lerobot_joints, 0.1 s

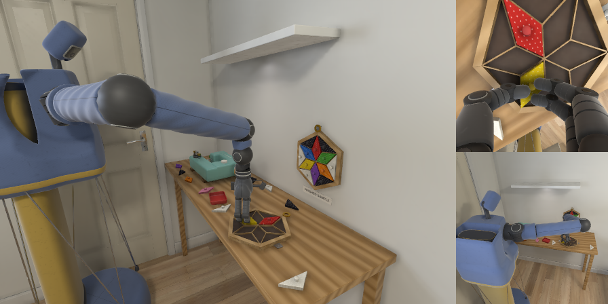R joints 106 77 -123 102 -73 -1 -113, 613 -656 847, -1 -2 -100, -68 -73 2, 3, tips 0 -15 159, 15 13 161, -15 9 159. Torso joints 708. Base. Camera 162 -1351 1355, 47 84 -27, 87 -50 -4
{"j1.pos": 106.3, "j2.pos": 77.0, "j3.pos": -123.0, "j4.pos": 101.9, "j5.pos": -73.2, "j6.pos": -1.2, "j7.pos": -113.0, "grip.pos": 2, "thumb_x.pos": 0.0, "thumb_y.pos": -14.8, "thumb_z.pos": 158.9, "index_x.pos": 15.2, "index_y.pos": 12.5, "index_z.pos": 161.0, "middle_x.pos": -15.2, "middle_y.pos": 8.7, "middle_z.pos": 159.3, "t1.pos": 708.3, "forward.pos": 0.0, "left.pos": 0.0, "turn_left.pos": 0.0}

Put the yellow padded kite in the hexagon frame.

{"j1.pos": 105.8, "j2.pos": 76.8, "j3.pos": -123.1, "j4.pos": 101.6, "j5.pos": -72.7, "j6.pos": -1.3, "j7.pos": -113.2, "grip.pos": 0, "thumb_x.pos": 0.0, "thumb_y.pos": -12.2, "thumb_z.pos": 157.2, "index_x.pos": 15.2, "index_y.pos": 6.6, "index_z.pos": 158.0, "middle_x.pos": -15.2, "middle_y.pos": 9.4, "middle_z.pos": 159.2, "t1.pos": 708.3, "forward.pos": 0.0, "left.pos": 0.0, "turn_left.pos": 0.0}
